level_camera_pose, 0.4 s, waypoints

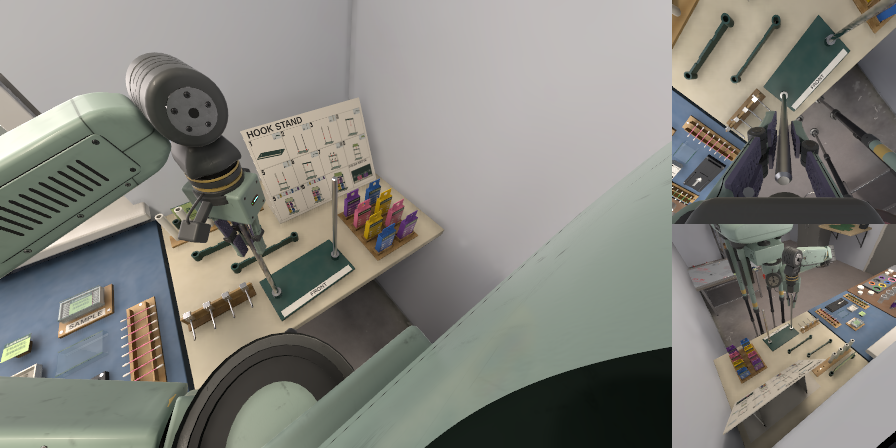R -154 339 231, 0 100 0, 97 0 -22, 18. Base. Camera 590, 0 77 63, 100 0 0
R462585308500600500597500478018 B500500500

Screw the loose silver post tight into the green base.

R462585308500600500584500554018
